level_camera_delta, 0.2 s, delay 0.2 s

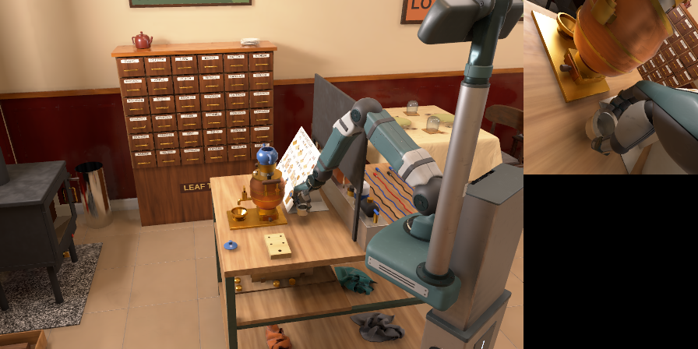R 167 899 1565, 8 99 6, -61 0 80, 52, tips 15 12 125, 21 80 126, 4 80 125. Base. Camera 974, 0 43 90, 100 1 0

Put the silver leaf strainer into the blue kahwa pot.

R498482502500500500485t501506500i500495500m500498500 B500500500
